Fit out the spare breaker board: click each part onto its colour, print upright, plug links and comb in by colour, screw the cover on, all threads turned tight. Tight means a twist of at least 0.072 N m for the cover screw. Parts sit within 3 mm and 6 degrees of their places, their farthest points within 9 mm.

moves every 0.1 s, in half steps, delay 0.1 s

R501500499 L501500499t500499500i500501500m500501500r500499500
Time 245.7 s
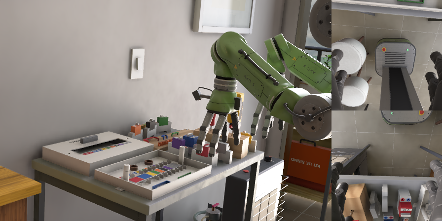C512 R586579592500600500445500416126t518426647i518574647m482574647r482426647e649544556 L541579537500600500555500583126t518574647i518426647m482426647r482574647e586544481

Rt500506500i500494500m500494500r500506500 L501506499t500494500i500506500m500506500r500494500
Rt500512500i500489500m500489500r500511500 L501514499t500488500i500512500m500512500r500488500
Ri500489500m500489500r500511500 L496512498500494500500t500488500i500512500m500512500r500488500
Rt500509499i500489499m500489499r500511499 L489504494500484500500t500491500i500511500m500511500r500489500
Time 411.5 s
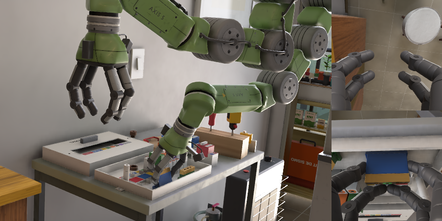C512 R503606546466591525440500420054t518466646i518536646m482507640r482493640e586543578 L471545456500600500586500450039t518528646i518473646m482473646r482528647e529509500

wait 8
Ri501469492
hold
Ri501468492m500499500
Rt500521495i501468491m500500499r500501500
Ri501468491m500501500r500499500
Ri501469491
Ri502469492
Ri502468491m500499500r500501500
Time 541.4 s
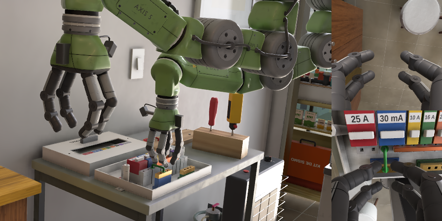C512 R505595545503600504560495580013t519485646i518514646m482515647r482484647e577531567 L466545430500600500587500450039t518528646i518473646m482473646r482528647e523510474

R501490501i500501500
R503474500
R504454507500502500500
R507440520500504500500
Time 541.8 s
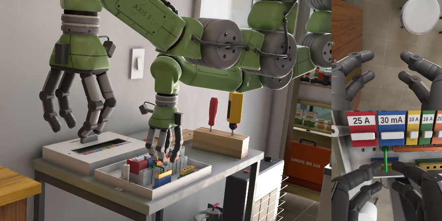C512 R505591545503600504560495580014t519485646i518515647m482515647r482484647e577530567 L466545430500600500586500450039t518528646i518473646m482473646r482528647e523509474

R510438542499510499500
R513444563499514499500
R516452585499518499500
R518460599499520499500
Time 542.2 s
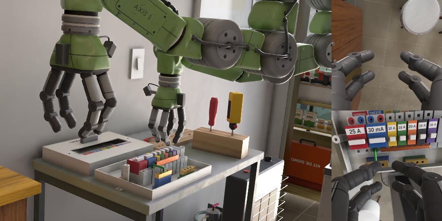C512 R507579555503600502566496575014t519485646i518515647m482515647r482484647e580526572 L466545430500600501586500450039t518528646i518473646m482473646r482528647e523509474

R521464605499522499500
R524466608499524499500
R526466608497524500500
R526466608497524500500
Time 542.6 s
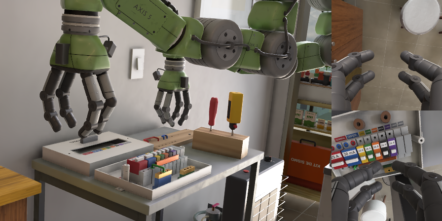C512 R511571577504600499577498563014t519485646i518515647m482515647r482484647e585524580 L466545430500600500586500450039t518528646i518473646m482473646r482528647e523509474

R528466606500526500500
R531466607500528500500
R535466605500528503500
R537466604500528503500
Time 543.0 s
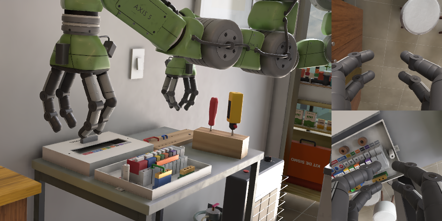C512 R516564600502600497588500547014t519485646i518515647m482515647r482484647e589520587 L466545430500600500586500450039t518528646i518473646m482473646r482528647e523510474

R538466603503528503500
R538466603503528503500
R538466603503528503500
R540466601503530503500
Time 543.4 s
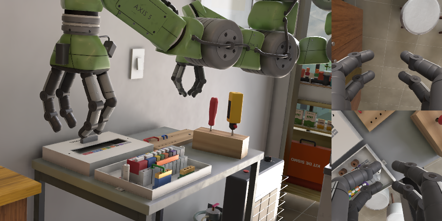C512 R524557622498600497596502528014t519485646i518515647m482515647r482484647e591517593 L466545430500600500586500450039t518528646i518473646m482473646r482528647e523510473

R542470602503530503500
R549478601503532503500
R558490595501534501500
R570506588503534500500
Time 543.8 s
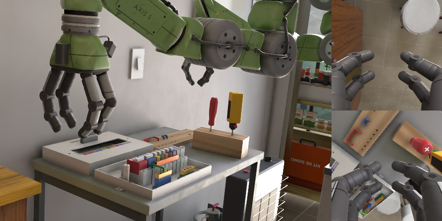C512 R533551644495600499600505505014t519485646i518515647m482515647r482484647e593514600 L466545430500600500586500450039t518528646i518473646m482473646r482528647e523510473

R578524575503534497500
R584538561502534496500
R588550550502534496500
R588558542502532496500
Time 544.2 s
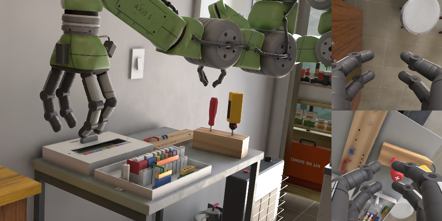C512 R549557659497600500598503479014t519485646i518515647m482515647r482484647e599519602 L466545430500600500586500450039t518528646i518473646m482473646r482528647e523510473

R583560536500530497500
R576558531499526496500
R560550525499520496500
R539538516500512497500
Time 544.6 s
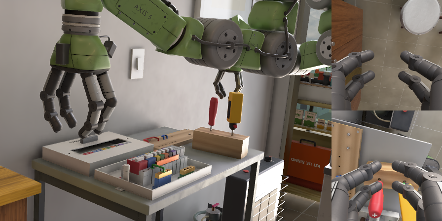C512 R566570666499600500591500460014t519485646i518515647m482515647r482484647e604526602 L466545430500600500586500450039t518528646i518473646m482473646r482528647e523510473

R521522508501506499500
R508510503
hold
hold
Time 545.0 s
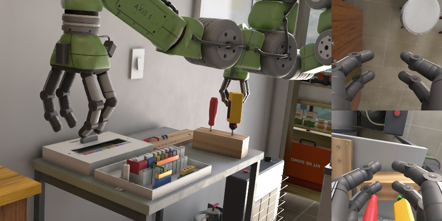C512 R570574668500600500590500456014t519485646i518515647m482515647r482484647e605528602 L466545430500600500586500450039t518528646i518473646m482473646r482528647e523510473

hold
hold
B501497500
B503487500
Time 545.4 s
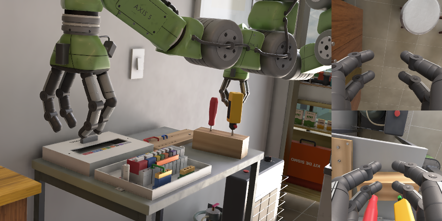C512 R570574668500600500590500456014t519485646i518515647m482515647r482484647e605528602 L466545430500600500586500450039t518528646i518473646m482473646r482528647e523510474

B506474500
B509461500
B512450500
R508506512 B513443500
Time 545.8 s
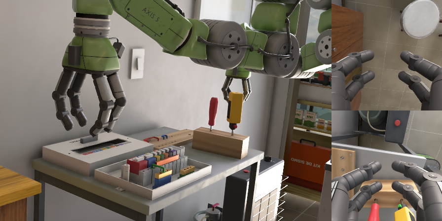C512 R576574682500600501590500456014t519485646i518515647m482515647r482484647e611528617 L472546443500600501586500450039t518528646i518473646m482473646r482528647e530509489

B514441500
B514443500
B513447500
B510456500
